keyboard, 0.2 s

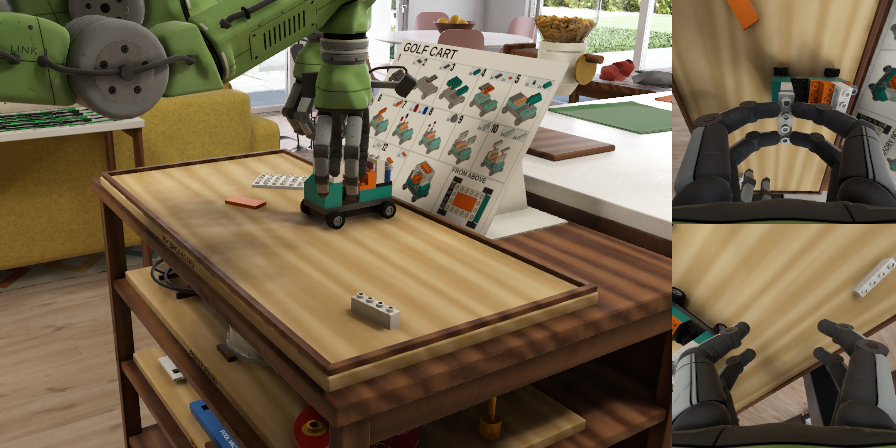R 12 263 924, 0 100 1, -15 1 -99, 75, tips 18 -46 146, 18 46 147, -18 45 146, -18 -44 147. L -14 255 1104, 0 100 1, 85 0 53, 10, tips 18 14 131, 18 -11 130, -18 -11 131, -18 14 131. Base. Camera 404, 0 34 94, 100 -1 0

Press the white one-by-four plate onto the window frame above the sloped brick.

R> d9 f9 s43 e12 L> d1 f8 s3 e1 x10
